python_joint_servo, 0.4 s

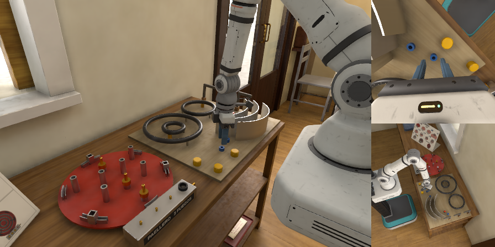R joints 19 44 127 0 9 120, 440 -128 65, 0 0 -100, -66 75 0, 37. Torso joints 576. Base. Camera 96 593 535, 52 -72 -46, -81 -59 0
arm.servo_j([0.325, 0.770, 2.211, 0.001, 0.165, 2.090])
arm.gripper.move(0.037)
torso.move(0.576)
base.move(0.000, 0.000, 0.000)

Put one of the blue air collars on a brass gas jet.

arm.servo_j([0.319, 0.867, 2.183, 0.000, 0.095, 2.097])
